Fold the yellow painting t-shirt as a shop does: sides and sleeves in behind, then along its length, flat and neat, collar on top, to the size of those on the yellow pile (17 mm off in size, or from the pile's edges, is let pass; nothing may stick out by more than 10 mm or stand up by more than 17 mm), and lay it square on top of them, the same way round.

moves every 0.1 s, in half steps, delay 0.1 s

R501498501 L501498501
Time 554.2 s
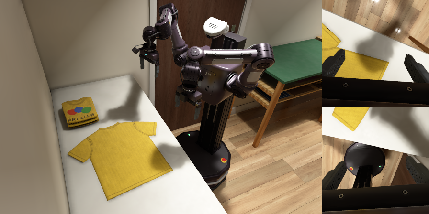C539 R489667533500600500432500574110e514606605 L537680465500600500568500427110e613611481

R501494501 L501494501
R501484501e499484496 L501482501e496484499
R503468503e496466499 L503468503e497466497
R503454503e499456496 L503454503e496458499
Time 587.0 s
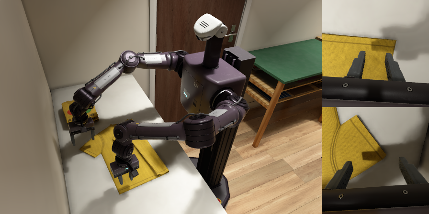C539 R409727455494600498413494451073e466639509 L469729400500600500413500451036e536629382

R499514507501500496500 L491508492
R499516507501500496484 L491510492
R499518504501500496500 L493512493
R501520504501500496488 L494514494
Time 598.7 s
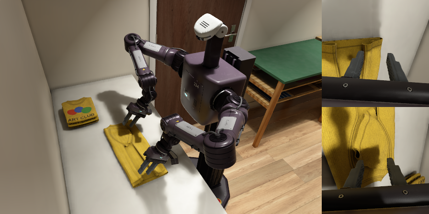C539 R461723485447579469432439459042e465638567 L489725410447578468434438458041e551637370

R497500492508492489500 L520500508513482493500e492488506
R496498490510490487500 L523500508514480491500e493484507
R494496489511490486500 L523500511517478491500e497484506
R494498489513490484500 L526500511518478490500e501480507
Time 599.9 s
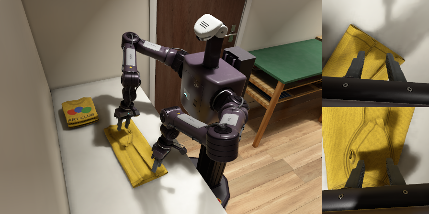C539 R456723477483598488431480431039e463632555 L504725417479596483459476412038e554631371

R496498493511492489500 L520498511514482491500
R496498493508494489500 L516498510513484493500
R499498496507494490500 L514500508510486496500
R500498497506494494500e500488475 L513500507507490496500
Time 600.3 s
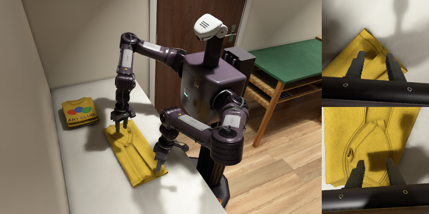C539 R454723476493600495433492426039e462631549 L507725419486599491470487405038e557632369

R499498499
R500498500 L503498503
R501498501500500500500
L501498501500500500500
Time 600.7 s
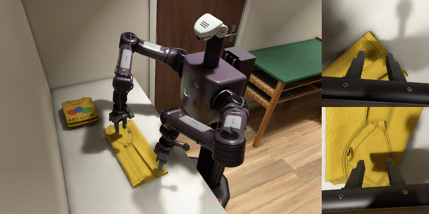C539 R454723475495600497435494424039e462630547 L509725419488599493473490404038e557632369

hold
L500500503 B500500501
B500499502
L497498503500502500500 B499499504
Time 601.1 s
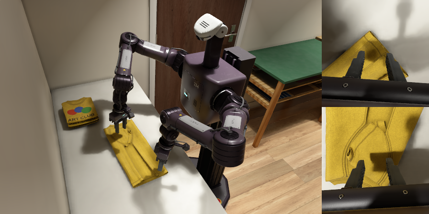C539 R454722475495600497435495424039e462630547 L509725419488599493473490404038e557632369

L494498503 B499498506
L493498504500504500500 B499498508
L492498506 B500498510
L490498507500504500500 B499497512
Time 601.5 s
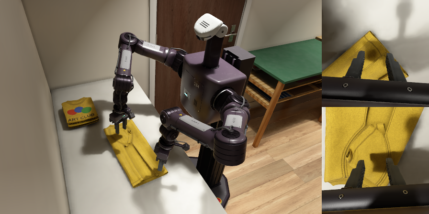C539 R455722473495600497437494423039e461630545 L509725420488599493473490404038e559632370

L489500506500506500500 B499497513
L487500507500506500500 B499497514
L486498509501506501500 B499496516
L484498507501508501500 B499495517
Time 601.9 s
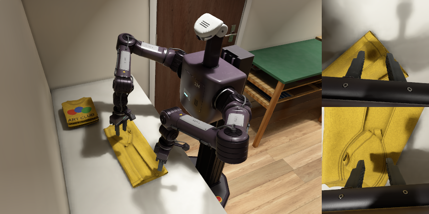C539 R456722469495600497441495419039e458630542 L509725419488599494473491404038e562632372

L483498509499508501500 B499495518
L483498511499508501500 B498496519
L482500510500508500500 B498495521
L482500510500508500500 B499495522
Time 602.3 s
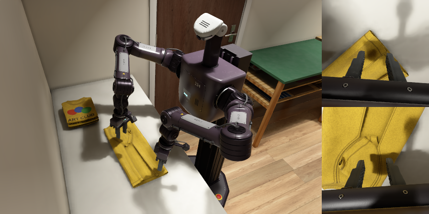C539 R457722464496600496446495416039e456630537 L509725419488599493473490404038e565632375

L480498511500508500500 B499494522
L477498511500510500500 B498494522
L477498511500510500500e477492511 B498494523
L480498511500510500500 B498495524
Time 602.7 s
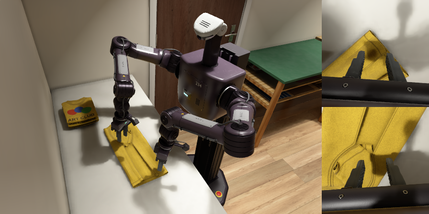C539 R459723459496600496451495413039e452630531 L508725420488599493473490404038e568631379

L479498510500508500500 B498495524
L479500510500508500500 B498494523
L480500511500510500500 B499494523
L479498513500510500500 B499494524
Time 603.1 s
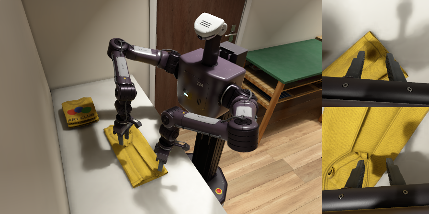C539 R462722453496600496458495409039e450630525 L509725419488599493473490404038e571631383

L477498511499510501500 B498494523
L479498510499510501500 B498494523
L480498511500508500500 B498495522
L482498510500508500500 B499495521
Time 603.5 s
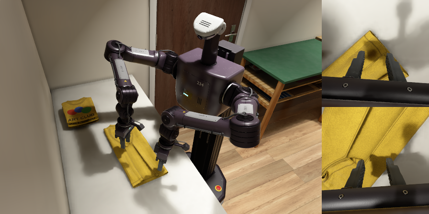C539 R464722448496600495465495407039e448630518 L509725420488599493473490404038e574631387

L483500509501508501500 B499495520
L483500509501508501500 B499495520
L483498509500506500500 B498495519
L484498510500506500500 B498496517
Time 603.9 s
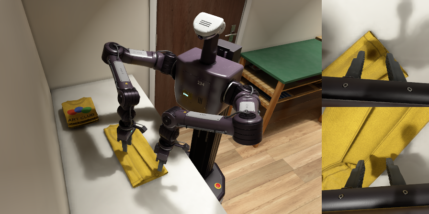C539 R467723444497600495470495405039e446630513 L509725419488599493473490404038e577631391

L486498509500506500500 B499496515
L487498507500506500500 B499497514
L489500506500506500500 B499497513
L492500506499504501500 B499497512
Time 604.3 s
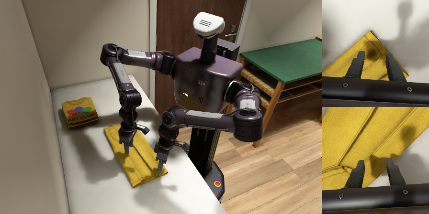C539 R469722440497600495475495403039e445630509 L509725419488599493473490404038e578631393

L493498504499504501500 B499497510
L493498504500504500500 B500498508
L496498504 B500499506
L497500503500502500500 B500499504
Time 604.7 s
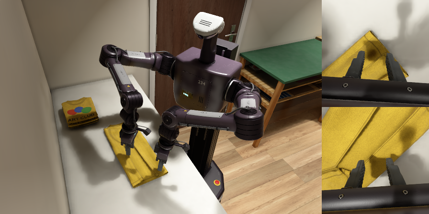C539 R470722439497600495477494403039e445630506 L508725420488599493473490404038e579631395

B499499503
hold
hold
hold
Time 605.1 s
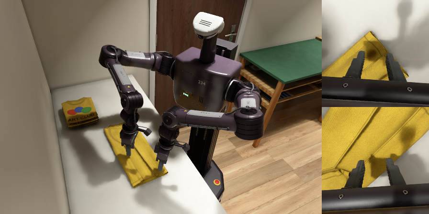C539 R471722439497600495478494403039e445630506 L509725420488599493473490404038e580631395

hold
R500500494501496499500 L501500501500496500500
R500498489501490499500 L503502503500490500500
R501498484501486499500 L503504503503486500500
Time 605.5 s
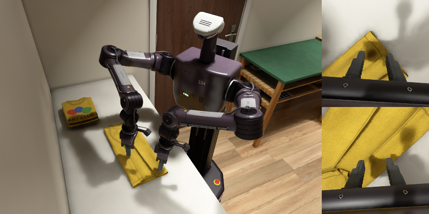C539 R471722437498600496482495402039e445630505 L509726420489599493478490403038e579631395

R501500482501484496500 L503504503503484500500
R501502476501482496500 L503506503503482500500
R501502473503480494500 L503508503503480500500
R504502470504478496500 L503506503503476500500
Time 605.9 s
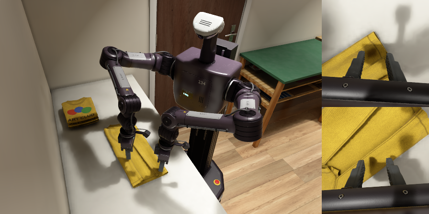C539 R470723431503600498497498400039e447630500 L509728420490599494493493401038e579633395

R507502467503476494500 L501506504503474500500
R511504466503474494500 L501508504503474500500
R510506465503474494500 L503508506504474499500
R511506463503474494500 L503508506504474499500
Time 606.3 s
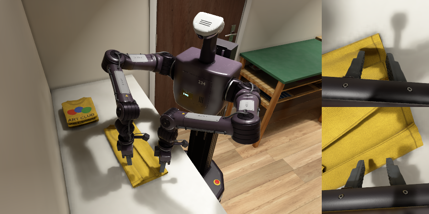C539 R472724424507600501514500401039e452631492 L509729421491599494510495401038e578636395

R513508465503474494500 L503508503503474500500
R517508466503474494500 L503508503503474500500e493508501
R515508467501476496500 L501506504503476500500e492504503
R515512467500478497500 L501506504503478500500
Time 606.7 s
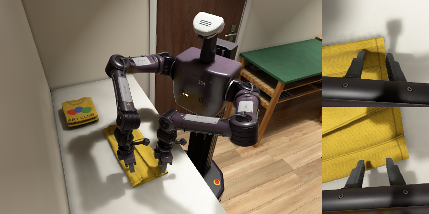C539 R475726416510599505533502406039e458632483 L509731421493600495530497405038e576637395

R515516470500482497500 L501506504503478500500
R517520474500484497500 L501506504503480500500
R517522474499486499500 L501506504503484500500
R515520479499490499500 L501504504503486500500
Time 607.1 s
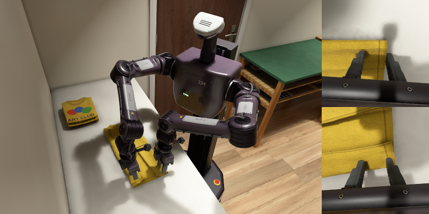C539 R478731409512599507545501411039e465635476 L509733422494600496544499410038e576640395

R513516484499492499500 L501502501501488499500
R507506493 L501500501500494500500
hold
hold
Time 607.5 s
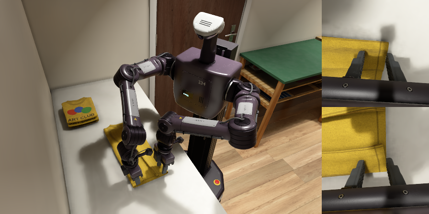C539 R480733407512599507549500413039e468637473 L509733422494600497549500413038e576640394

hold
R501500501
hold
R500502503 L501502501
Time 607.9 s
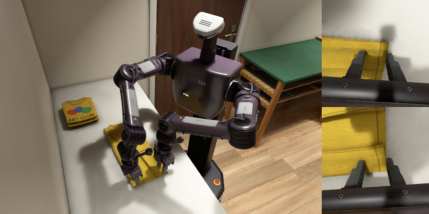C539 R480733407512599507549500413039e468637473 L509733422494600497549500413038e576640394

R500506503 L500506503
R500512503 L500512503
R501518501 L501518501
R501518501 L501518501
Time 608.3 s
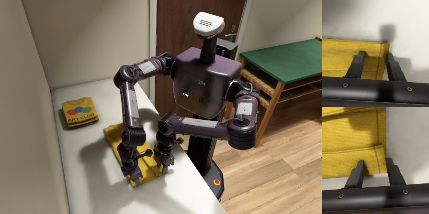C539 R480736407512599507549500413039e468639473 L509736422494600497549500413038e576642394

R501514504500500500497 L501514501
R501508504500500500509 L501510501
hold
hold
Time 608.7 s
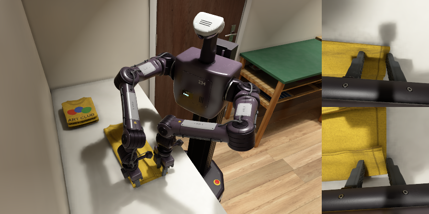C539 R480738407512599507549500413037e468640472 L509738422494600496549500413038e575643394

hold
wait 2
R499502504500500500495 L501502504500500500494
R499502507500500500490 L500502506500500500490
R497502508500500500490 L499504507
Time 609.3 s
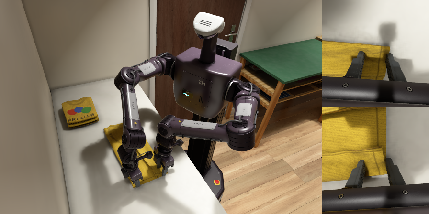C539 R480738407512599507549500413037e468640472 L509738422494600496549500413038e575643394

R497502508500500500490 L497504508501500499490
R499502507500500500497 L499502507501500499496
R499502507500500500492 L499502507500500500490
R497502508 L499504507500500500490
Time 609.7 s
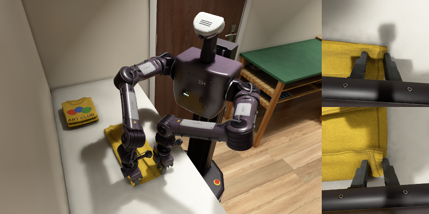C539 R479738408512599507549501413020e467640473 L509738423494600497549500413029e574643395

R497502508499500499496 L499504507500500500492
L499502507
R499502507500500500496 L499502507500500500496
R497502508 L499502507
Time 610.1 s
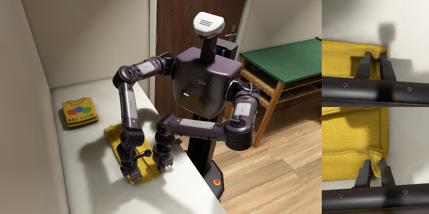C539 R479738409512599507549500413013e466640474 L508738424494600496549500413012e573643395

R497502508500500500496 L499502507500500500497
R497502508 L499502510
R497502508 L500502508500500500497
L500502506
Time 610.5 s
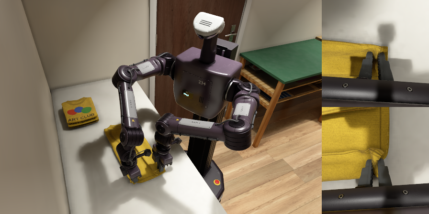C539 R478738410512599507549500413009e465639475 L508738425494600496549500413005e572644395

L500502503501500501504
R501502504500500500497 L500502503501500501497
hold
hold
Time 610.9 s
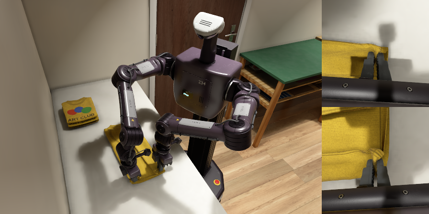C539 R478738410512599507549500413005e465639475 L508738425494600497549500413006e573644395

hold
hold
R501502504501500501490
hold
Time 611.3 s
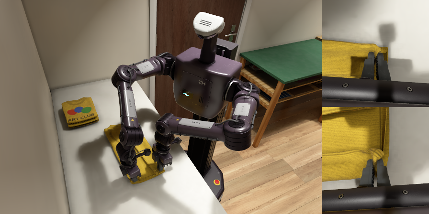C539 R478738410512599507549500413004e465639475 L507738425494600497549500413004e573644395

hold
hold
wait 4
R500496506 L501496504
R500486506 L501486504
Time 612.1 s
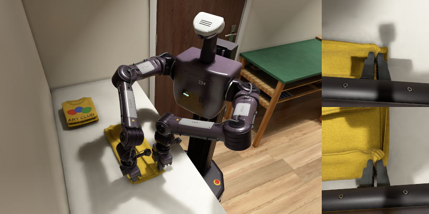C539 R478737410512599507549501413004e465639475 L507737425494600497549500413004e573644395

R500478506 L500478506e496484504
R500470506 L499472507e494480506
R499466507e500478506 L499468507e494470509
R496466510e499476507 L497464508e494462511
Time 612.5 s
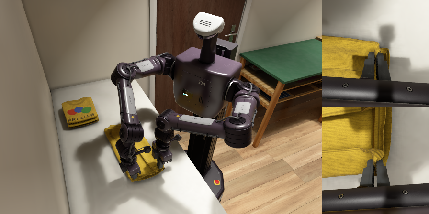C539 R478731411512599507549501413004e464635477 L507731426494600497549500413003e572639396

R494464511 L496462513e492468511
R494462514 L494464514e490480510
R493462516 L493462516e490482510
R493464518 L493464518e489472514
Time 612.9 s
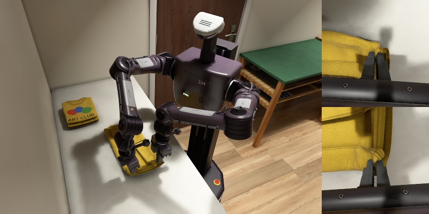C539 R476724413512599507549500413004e462629480 L505724429494600497549500413003e571632398

R492468520 L493466518e487464518
R492470520 L493470518e489470517
R492474520 L493474518
R493476518 L492478517
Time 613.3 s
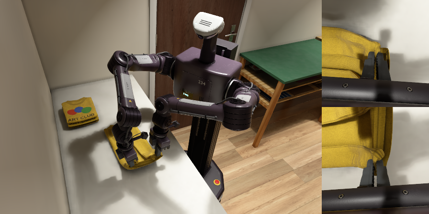C539 R474717417512599507549500413004e460625484 L503717433494600497549500413003e569626401

R494482517 L493482516
R494486514 L494486514
hold
hold
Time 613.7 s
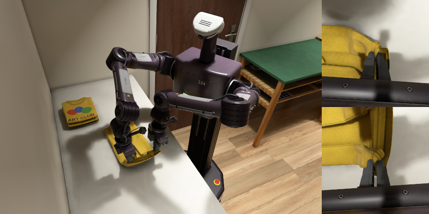C539 R473714420512599507549500413004e458624487 L502715435494600497549500413003e568624403

hold
R501498501
R501498501
B499497500
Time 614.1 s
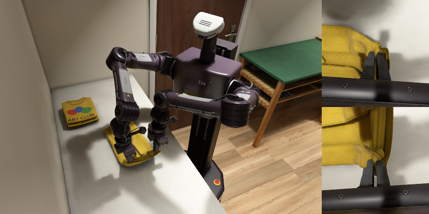C539 R473714420512599507549501413004e458624487 L502715435494600497549500413003e568624403

B495489500
B490478500
L497498508499500499500 B486467501
L497496511 B482457501
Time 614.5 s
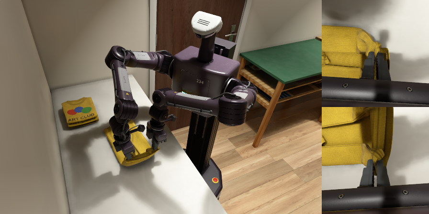C539 R469714427512599508549501413004e454624496 L498715443494600497549501413003e563624411

B478450500
B476445500
B475443500
B475444501
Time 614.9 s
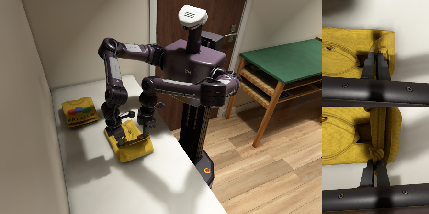C539 R454714454512599507549500413004e441624518 L483715469494600497549500413003e550624434

B477447501
B479451500
B482458500
B485467500
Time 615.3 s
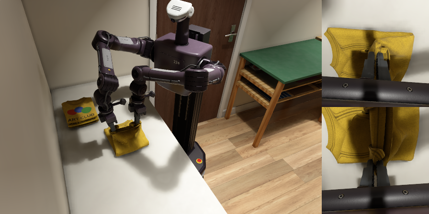C539 R443714472512599507549500413004e429624538 L473715487494600496549500413003e539624455

B490478500
B495489500
hold
hold
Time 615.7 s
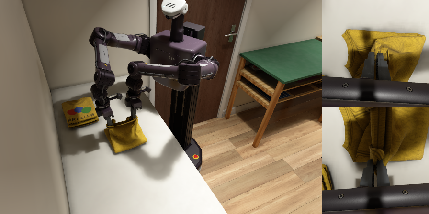C539 R440714478512599507549500413004e426624544 L470715493494600497549500413003e536624460

hold
hold
hold
hold
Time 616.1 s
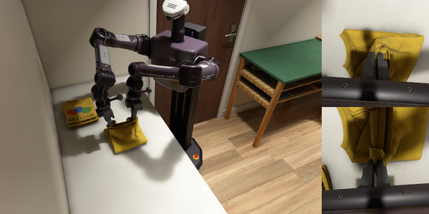C539 R440714477512599507549501413004e426624544 L470715493494600497549500413003e536624460

hold
hold
hold
hold
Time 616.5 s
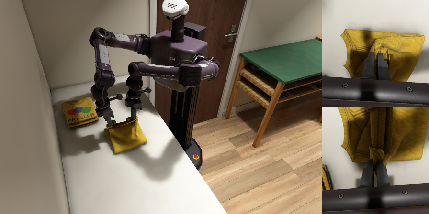C539 R440714477512599507549501413004e426624544 L470715493494600497549500413003e535624461

R500502506497500500500 L501502504497500500500
R499506507494500497500 L499506507494502497500
R497510508493500496500 L496512510493502496500
R496514510491500494500 L496514510491502494500e470490524
